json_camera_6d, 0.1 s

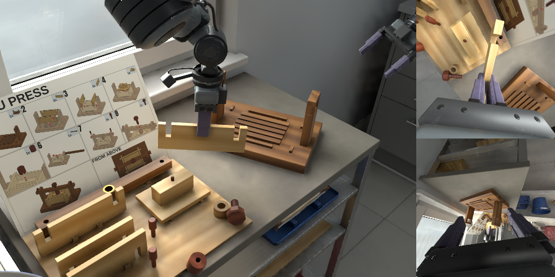R 481 -221 1236, -72 66 21, 52 72 -46, 94. L -12 -22 1019, -8 83 56, -3 -56 83, 11. Base. Camera 756, 2 -80 -60
{"right": {"position": [0.481, -0.221, 1.236], "rotation": [0.453, 0.221, 0.864, 0.520, 0.721, -0.457], "gripper": 0.094}, "left": {"position": [-0.012, -0.022, 1.019], "rotation": [-0.997, -0.050, -0.066, -0.026, -0.561, 0.827], "gripper": 0.011}, "base": [0.000, 0.000, 0.000]}

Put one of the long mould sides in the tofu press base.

{"right": {"position": [0.482, -0.221, 1.236], "rotation": [0.452, 0.221, 0.864, 0.520, 0.722, -0.457], "gripper": 0.094}, "left": {"position": [0.028, -0.044, 1.049], "rotation": [-0.991, -0.131, 0.028, 0.095, -0.543, 0.835], "gripper": 0.000}, "base": [0.000, 0.000, 0.000]}
